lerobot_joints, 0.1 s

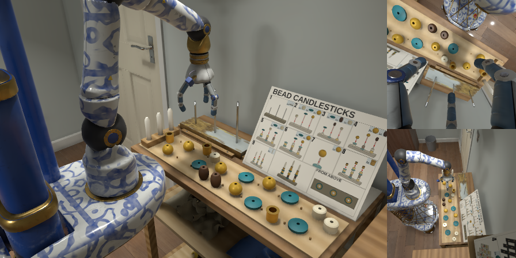R joints 5 4 8 117 -1 59 -84, 415 16 249, 0 0 -100, 4 100 0, 102, tips 0 -62 147, 50 29 147, -50 29 147. Torso joints 501. Base. Camera -252 -702 688, 58 66 -47, 74 -67 -4
{"j1.pos": 5.1, "j2.pos": 4.0, "j3.pos": 8.1, "j4.pos": 116.8, "j5.pos": -0.7, "j6.pos": 59.4, "j7.pos": -84.2, "grip.pos": 72, "thumb_x.pos": 0.0, "thumb_y.pos": -62.4, "thumb_z.pos": 147.0, "index_x.pos": 49.5, "index_y.pos": 28.7, "index_z.pos": 147.0, "middle_x.pos": -49.5, "middle_y.pos": 28.7, "middle_z.pos": 147.0, "t1.pos": 501.4, "forward.pos": 0.0, "left.pos": 0.0, "turn_left.pos": 0.0}

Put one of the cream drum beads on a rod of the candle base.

{"j1.pos": 5.0, "j2.pos": 7.3, "j3.pos": 7.9, "j4.pos": 118.0, "j5.pos": -1.3, "j6.pos": 55.0, "j7.pos": -82.5, "grip.pos": 60, "thumb_x.pos": 0.0, "thumb_y.pos": -54.7, "thumb_z.pos": 147.0, "index_x.pos": 40.0, "index_y.pos": 22.7, "index_z.pos": 147.0, "middle_x.pos": -40.0, "middle_y.pos": 22.7, "middle_z.pos": 147.0, "t1.pos": 501.4, "forward.pos": 0.0, "left.pos": 0.0, "turn_left.pos": 0.0}
